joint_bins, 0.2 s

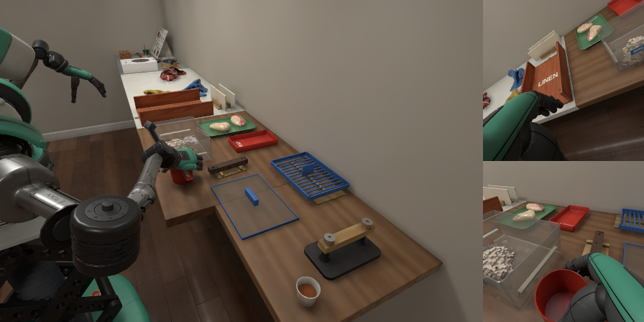R joints 83 72 -90 130 -135 39 -84, 475 -111 58, 8 61 -79, 99 -12 1, 96, tips 16 -11 123, 21 102 125, 4 106 126, -13 107 122, -27 103 103. L joints -12 62 59 135 79 -101 20, 345 392 202, 0 0 -100, -100 0 0, 96, tips 15 12 123, 21 -106 124, 4 -106 125, -13 -107 122, -28 -104 102. Torso joints 241. Base. Camera 132 -839 560, 55 64 -53, 76 -65 0

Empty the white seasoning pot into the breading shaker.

128 128 128 128 128 128 128 255 128 128 128 128 128 128 128 128 128 128 128 128 128 128 128 128 128 128 128 128 128 128 255 128 128 128 128 128 128 128 128 128 128 128 128 128 128 128 128 128 128 128
